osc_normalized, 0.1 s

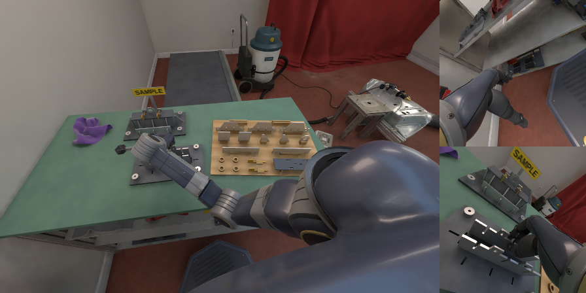R 574 -16 937, 8 -5 -100, 93 -37 10, 0, tips 14 39 124, 23 52 125, 2 53 125, -10 43 56, -22 42 51. L 92 272 522, 0 0 -100, -100 0 0, 96, tips 15 12 123, 21 -106 124, 4 -106 125, -13 -107 122, -28 -104 102. Base. Head -28 52. Camera 99 -33 1504, 54 -29 -79, -47 -88 0

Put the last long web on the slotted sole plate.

[0.000, 0.000, 0.000, 0.000, 0.000, 0.000, 1.00, -0.006, -0.063, 0.025, 0.006, 0.031, 0.013, -0.009, 0.038, 0.019, 0.000, 0.000, 0.000, 0.000, 0.000, 0.000, 0.000, 0.000, 0.000, 0.000, 0.000, 0.000, -1.00, 0.000, 0.000, 0.000, 0.000, 0.000, 0.000, 0.000, 0.000, 0.000, 0.000, 0.000, 0.000, 0.000, 0.000, 0.000, 0.000, 0.000, 0.000, 0.000, 0.000]
